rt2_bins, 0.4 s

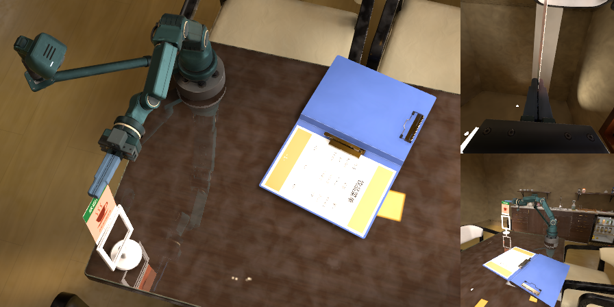R 368 -399 377, 64 -76 4, 77 64 0, 0. Camera 1002 -355 1619, -41 17 -89, 48 88 -5

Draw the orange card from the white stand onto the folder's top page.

0 133 136 128 128 128 129 246
